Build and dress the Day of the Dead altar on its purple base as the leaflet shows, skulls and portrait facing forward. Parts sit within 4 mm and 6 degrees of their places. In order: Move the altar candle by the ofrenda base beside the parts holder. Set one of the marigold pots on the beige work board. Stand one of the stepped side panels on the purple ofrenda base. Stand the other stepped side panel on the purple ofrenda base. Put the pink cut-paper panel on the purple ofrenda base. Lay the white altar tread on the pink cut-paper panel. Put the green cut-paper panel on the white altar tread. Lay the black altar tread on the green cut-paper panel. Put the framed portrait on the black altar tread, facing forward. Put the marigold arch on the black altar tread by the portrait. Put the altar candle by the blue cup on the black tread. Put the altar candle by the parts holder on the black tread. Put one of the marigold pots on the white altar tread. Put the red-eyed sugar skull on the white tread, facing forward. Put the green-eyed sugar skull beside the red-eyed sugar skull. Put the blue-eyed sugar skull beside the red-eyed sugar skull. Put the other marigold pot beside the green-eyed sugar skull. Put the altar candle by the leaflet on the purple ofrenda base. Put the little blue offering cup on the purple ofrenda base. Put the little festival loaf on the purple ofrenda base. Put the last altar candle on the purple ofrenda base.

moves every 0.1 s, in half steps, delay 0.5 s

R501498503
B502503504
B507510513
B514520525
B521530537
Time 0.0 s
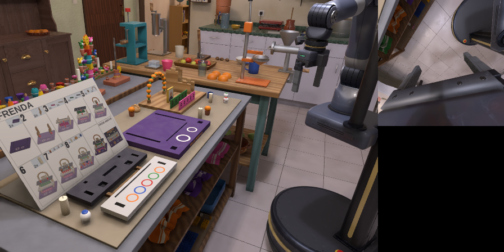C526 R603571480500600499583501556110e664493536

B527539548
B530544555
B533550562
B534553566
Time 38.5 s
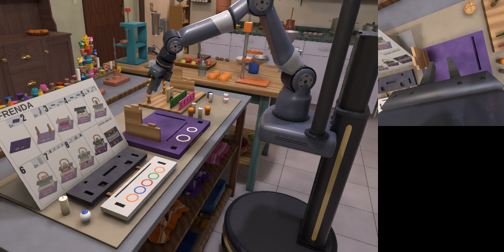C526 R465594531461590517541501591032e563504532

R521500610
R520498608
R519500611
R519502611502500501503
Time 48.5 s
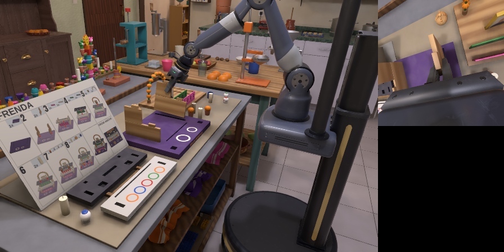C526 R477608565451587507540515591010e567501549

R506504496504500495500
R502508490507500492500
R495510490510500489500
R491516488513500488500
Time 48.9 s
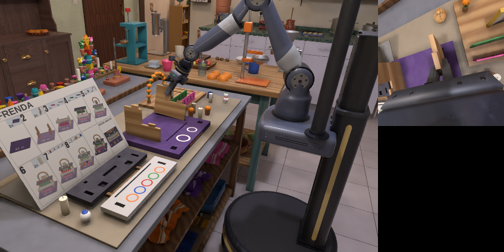C526 R477611565451587507540515591010e566502549

R491518490511500487500
R496510494
hold
R502498501
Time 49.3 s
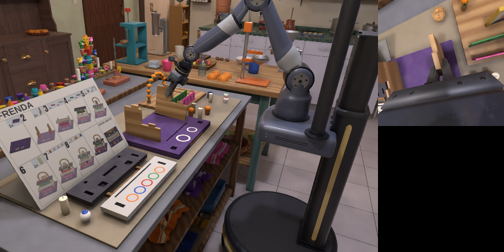C526 R477612564454588511540509591010e564503547

R502498501500500500500
hold
hold
R502498501500500500522
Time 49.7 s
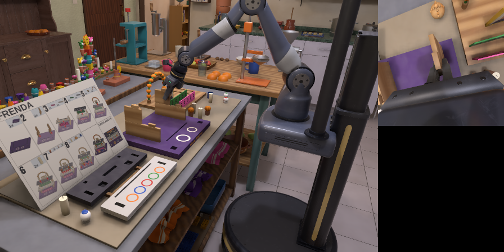C526 R475615562461591517541501591010e561506545

hold
hold
hold
hold
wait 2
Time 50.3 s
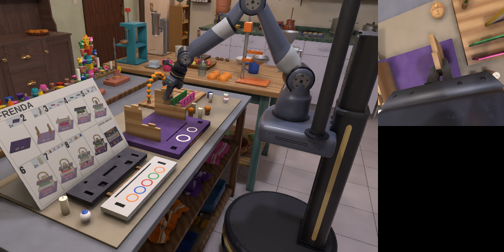C526 R475615562461591517541501591010e560506545

hold
hold
hold
hold
hold
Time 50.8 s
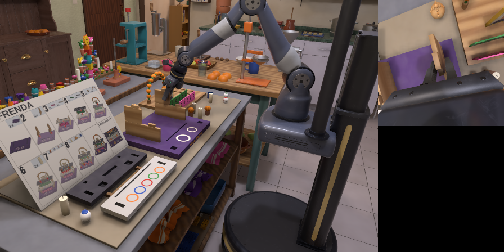C526 R475615562461591517541501591031e560506545

R514474497
R524448492
R526442493
R523458496500496500500
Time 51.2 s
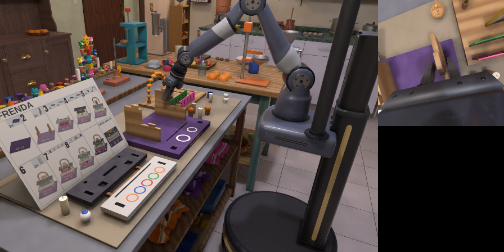C526 R475615562461591517541501591032e560506545

R518472502499488497500
R516480508498480495500
R517490517496472492500
R520494522497466490500
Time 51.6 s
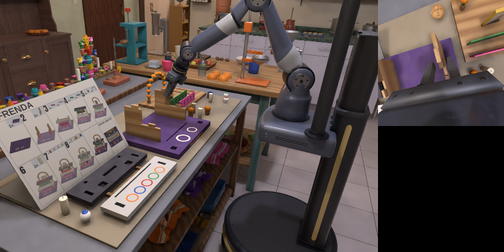C526 R479607561461591517541501591032e567501544

R519500528499464491500
R520502533499464491500
R522506538500466489500
R522510538502466490500
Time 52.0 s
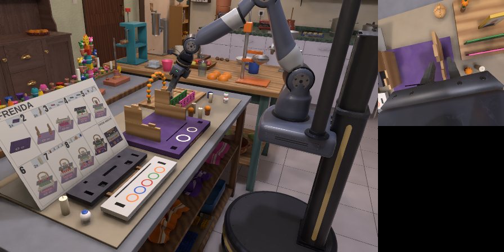C526 R483602563463592509524501597032e571498546

R522514540502464490500
R520514544501466492500
R521516546502466490500
R521516548503464491497
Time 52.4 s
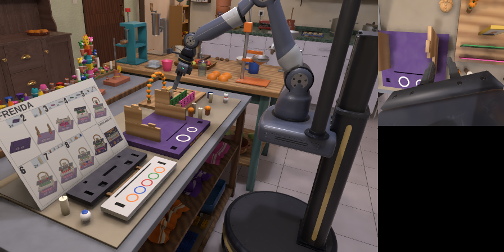C526 R486603570468595500501500600032e572499551

R521520548503464491500
R521520548505466491500
R520518546505466493500
R521518546505466493500
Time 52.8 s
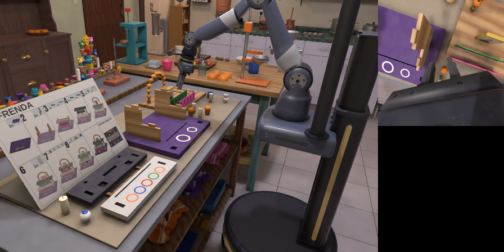C526 R491607580477597493471500596032e569501557

R520518546507466492500
R520520546507466492500
R518518543507466492500
R517518540508466495500
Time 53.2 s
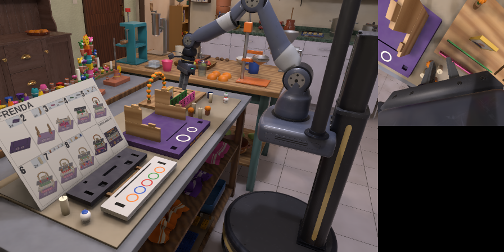C526 R495611590484598492450499586029e566505564

R515518535508466495500
R515518535508466495500
R511516528508470496500
R510514521505476498500
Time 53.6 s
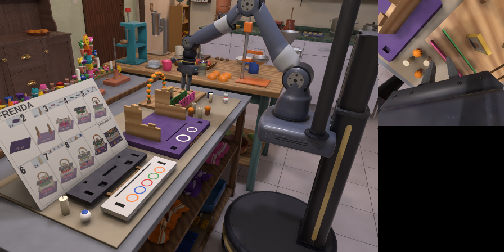C526 R498616600492599494429499570029e564510569

R507512515505482498500
R505510510504488500500
R503508503
R502506501
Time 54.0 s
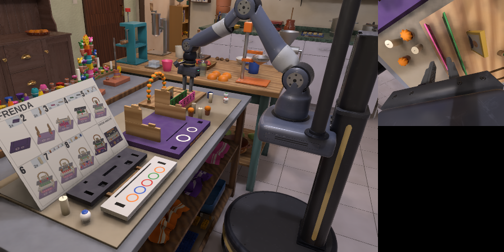C526 R501620607497600498413498550029e562513572

R502502501500500500500
R503500499
hold
hold
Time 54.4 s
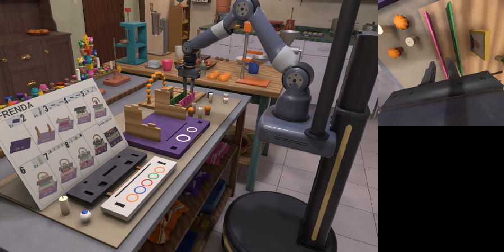C526 R502623609498600501409498541029e561514573

hold
R502520501
R502542501
R503548499
R503540499
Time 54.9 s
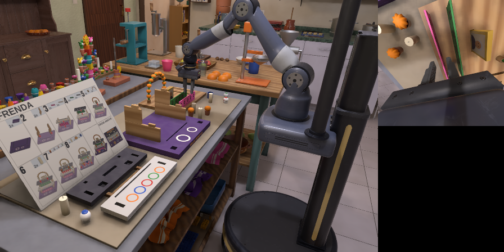C526 R502623609498600501409498541029e561514573

R503526499500500500500
R503512499
R500504500
hold
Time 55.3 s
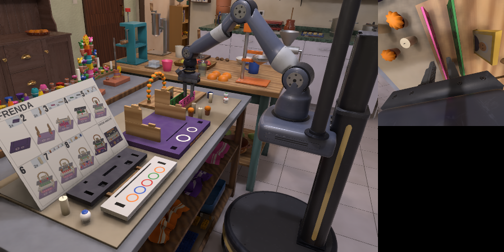C526 R502630610498600500409498541029e558518575

hold
R503498499500500500471
hold
hold
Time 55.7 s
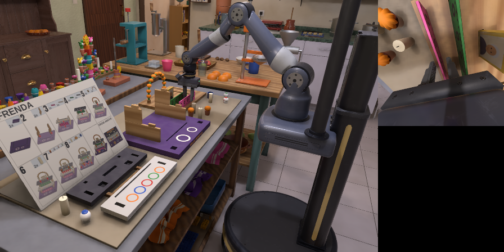C526 R502634609498600500409498541029e557520576

hold
hold
hold
hold
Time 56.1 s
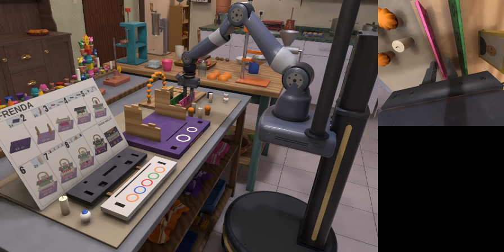C526 R502634609499600500409498541016e557520576

hold
R502476501
R503450497
R507426488
R510418474499500502500
R515418454500500504500
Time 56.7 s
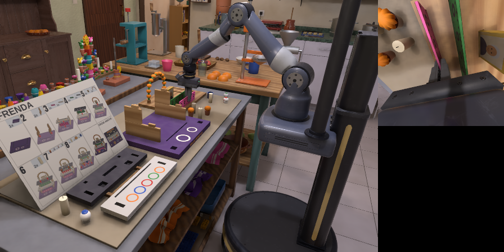C526 R502634609499600500409498541003e557520576

R520428433500500504500
R522448417500500504500
R522466406500500504500
R520482399500500504500
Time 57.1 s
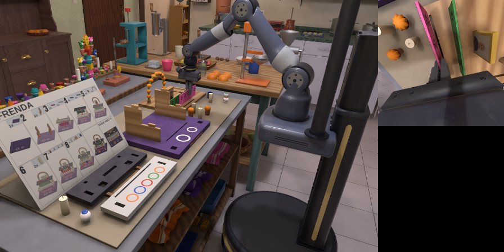C526 R503620607498600500409498541003e563512571

R514494397500500504500
R508504396500500506500
R501512398500500506500
R495518398
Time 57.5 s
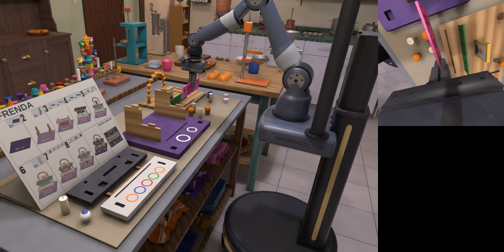C526 R507609589494600502409494542003e572500559

R489520402500500504500
R480524403500500506500
R473526405500500506500
R466528407500500506500
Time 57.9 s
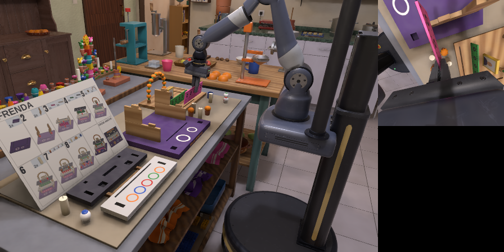C526 R509609566490599502410490542003e577496549

R460528411499500508500
R456528422499500508500
R459526438500500506500
R470522459500498504500
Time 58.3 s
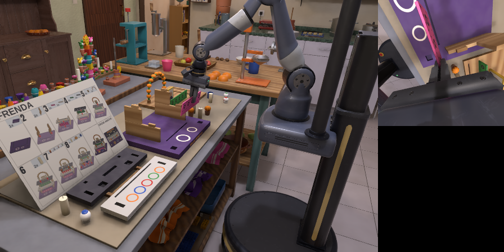C526 R505615544486599503410486542003e573497540

R481518476499498504500
R491512488
R499506497
R502502501
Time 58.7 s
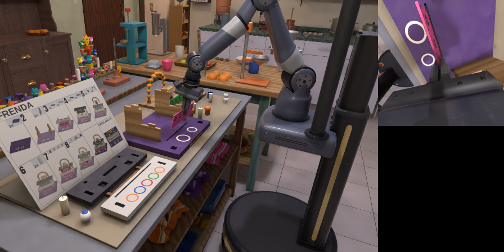C526 R496621527482598503411482542003e564502532

hold
hold
hold
hold
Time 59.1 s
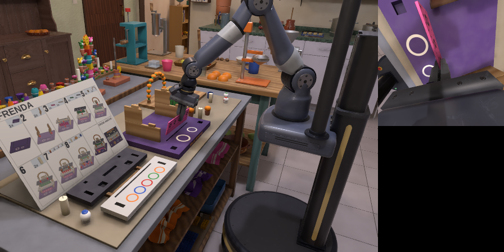C526 R493625523480598503411481541003e561505530

hold
R502510501
R504520501
R504518501
R504512501
R504506500
R506502500
R507500505501500498500
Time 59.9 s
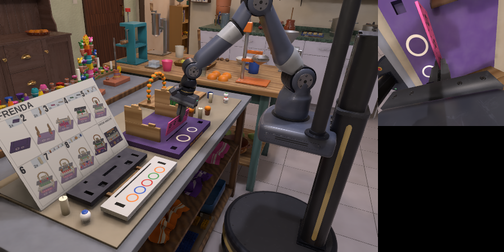C526 R493627523480598503411481541003e560506530

R504504508498500493500
R500508506497500486500
R496510505497502480500
R497514503498500478500
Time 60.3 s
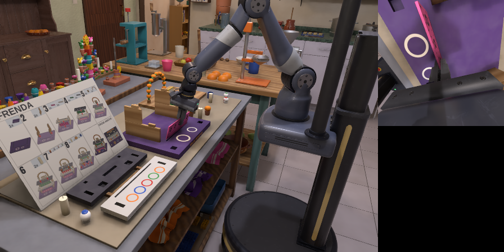C526 R493629523480598503411481541003e559507530

R495516502497500480500
R497510501498500489500
R500504500
hold
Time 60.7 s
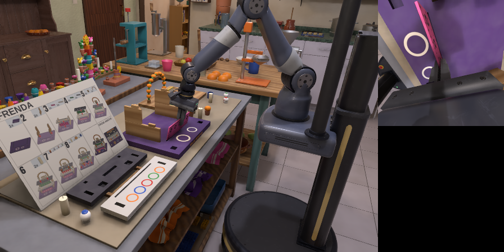C526 R493630524487599502410488541003e556510531

hold
hold
R502498501500500500521
hold
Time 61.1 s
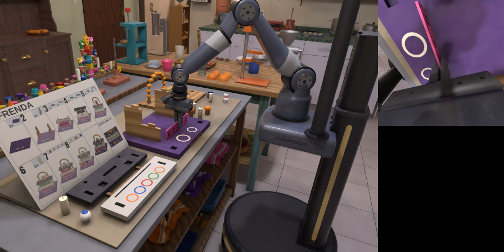C526 R492633524500600500409500541003e551514531

hold
hold
hold
hold
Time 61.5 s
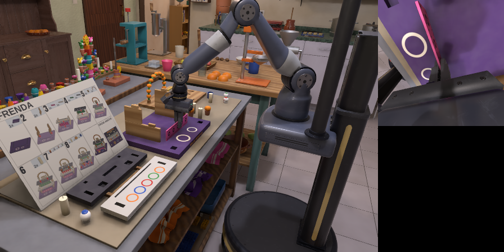C526 R492633524499600500409499541003e551514531

hold
hold
hold
hold
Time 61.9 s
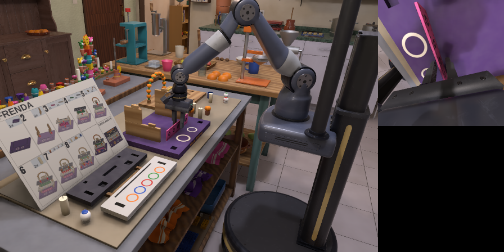C526 R492633524499600500409499541024e551514531

hold
hold
hold
hold
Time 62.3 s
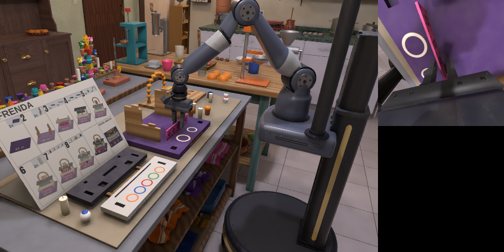C526 R492633524499600500409499541024e551514531

hold
hold
hold
R502478501
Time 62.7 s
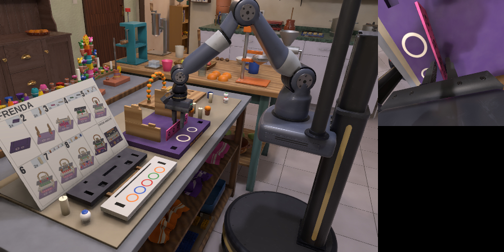C526 R492633524499600500409499541024e551514531

R503456497
R503448480
R503450458
R503460446
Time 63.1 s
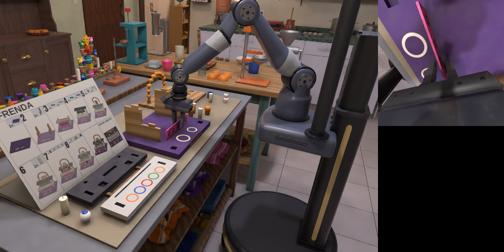C526 R492633524499600500409499541024e551514531

R503470446500502500509
R500480453
R499488463500500500522
R499492463500500500500
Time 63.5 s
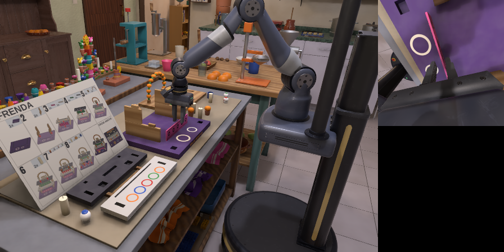C526 R492623519499600500409499541024e556509529

R499492457500500500518
R497494450
R496496452500502500518
R494500453
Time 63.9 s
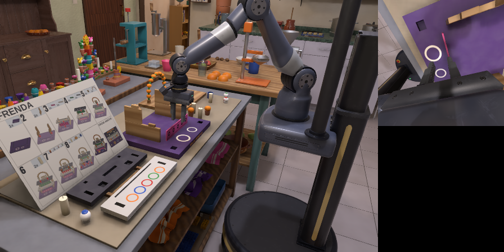C526 R492619509499600500409499542042e558509524

R492502452497500501517
R489504453
R489508453500500500517
R489512455
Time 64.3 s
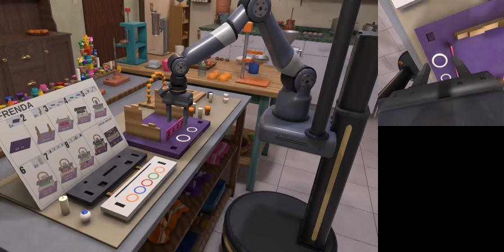C526 R491618498499600501410499543068e557510519

R490512458499502502515
R490512464
R490512469500500500503
R489516471
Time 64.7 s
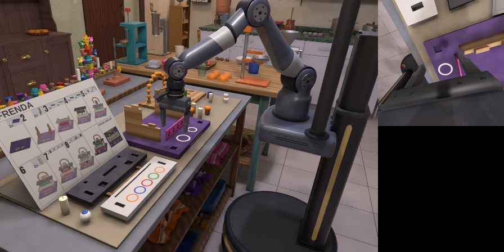C526 R489619487499600500410499543093e555514514

R487520465
R485528465
R486532467499502502500
R492522480
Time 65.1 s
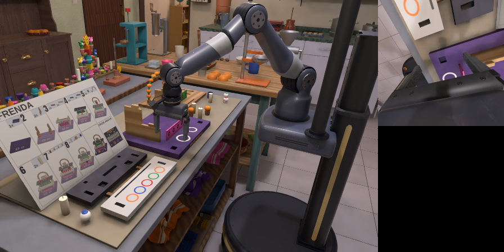C526 R486623478499600500410499543109e553519509

hold
hold
hold
hold
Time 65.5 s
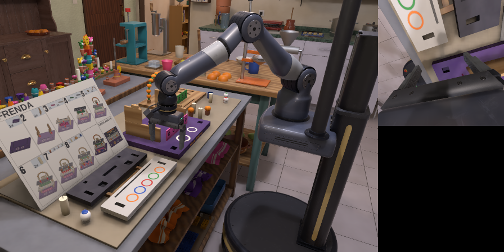C526 R483628471499600500410499544109e549527504

B500504500
B500515502
B499530503
B499543504
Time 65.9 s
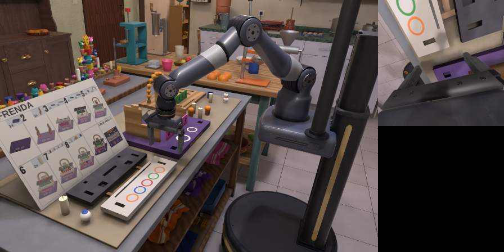C526 R483629470499600500410499544109e548528504

B499551505
B499555506
B499554506
B499548505
B500536504
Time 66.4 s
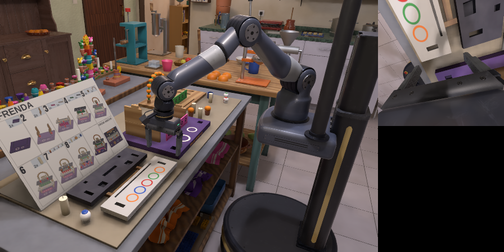C526 R478629459498600500410499543109e544528492

B500521502
hold
hold
hold
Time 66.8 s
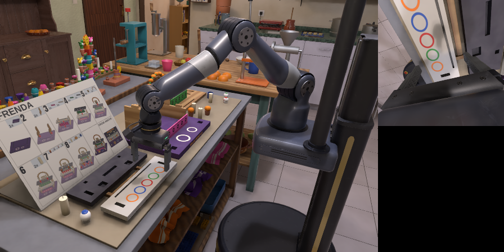C526 R470629435499600500409499542109e535528470

hold
hold
hold
hold
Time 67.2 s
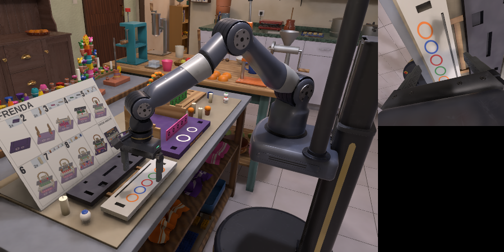C526 R468629430499600500409499542109e533527465

R502520501
R503540499
R503546499
R502538501498500499500
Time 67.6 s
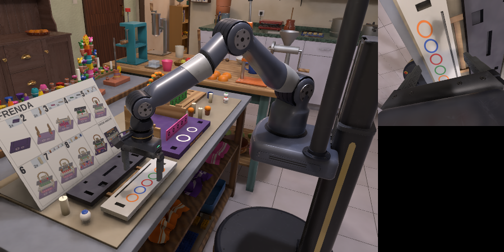C526 R468629430499600500409499542109e533528465

R500526500
R500512500
R502502501
hold
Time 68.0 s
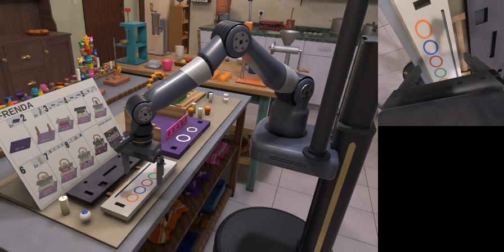C526 R468636429499600500409499542109e531531464

R502498501
R502498501500500500460
R502498501500500500460
R502498501500500500460
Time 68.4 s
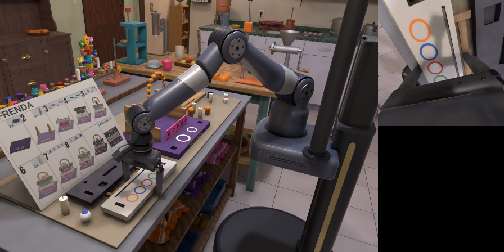C526 R468640429499600499409499542109e530534463

R502498501500500500460
R502498501500500500490
R502498501500500500490
R502498501500500500490
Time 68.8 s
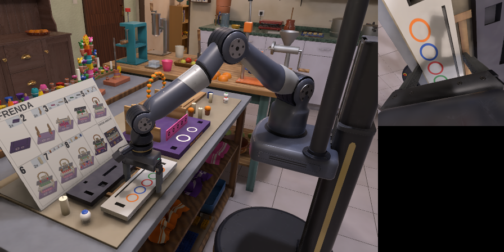C526 R468640429499600499409500542092e530534463

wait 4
R504484506
R508468514
R519456537501500503500
R529454560
R536452577
R536456588502500501500
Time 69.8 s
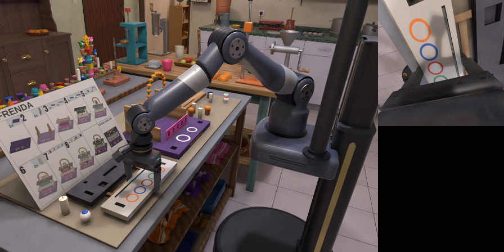C526 R468638430499600499409500542092e530533463

R535460592
R531462595501500503500
R526466597
R524468598502500501500
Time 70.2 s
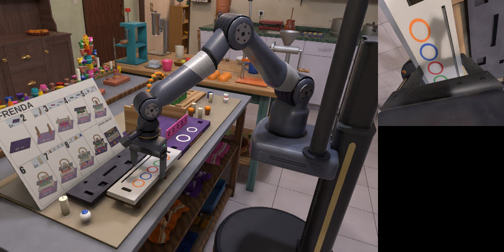C526 R474629444498600500409498542092e536520471

R519470599
R515474599502500501500
R511476602
R509478603501500503500
